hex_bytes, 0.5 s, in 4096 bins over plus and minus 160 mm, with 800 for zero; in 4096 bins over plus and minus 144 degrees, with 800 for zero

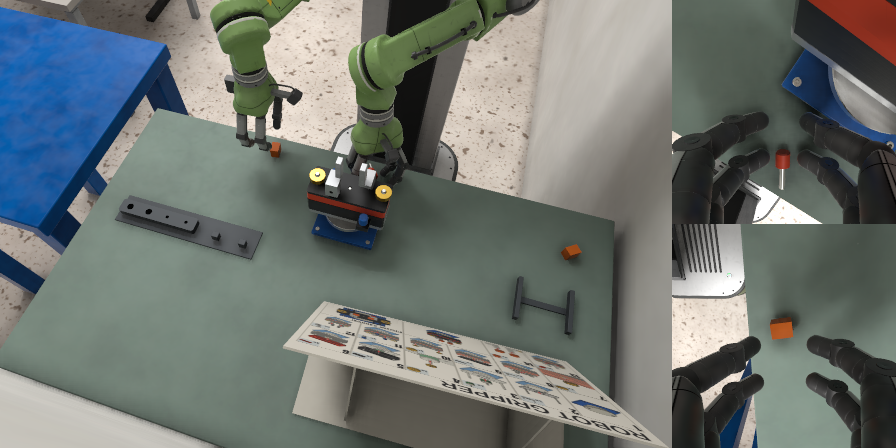R -150 738 618, 0 100 0, -27 0 -96, 37, tips 19 -26 146, 18 27 146, -18 27 146, -18 -27 147. L 79 784 534, 6 97 -22, -96 0 -26, 24, tips 18 20 147, 18 -21 146, -18 -20 146, -18 20 146. Base. Camera 1603, 0 88 48, 100 1 0

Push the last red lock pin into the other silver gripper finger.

800800800800800800B428008008008008008008008008008008008007FE80380B800800800FFF8007387A680092478280092277B8006DF77E800800800
